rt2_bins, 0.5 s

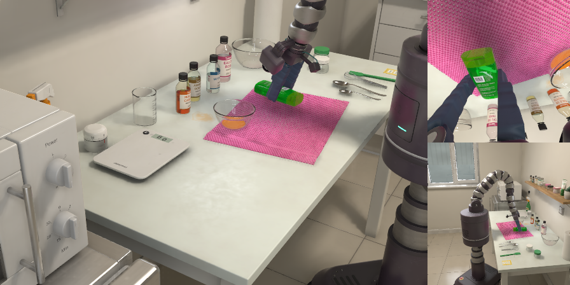R 386 -326 792, 20 -27 -94, 80 60 0, 64. Camera 955 1206 1495, -21 -85 -48, -97 23 3

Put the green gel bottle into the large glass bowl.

0 125 72 193 98 105 131 132
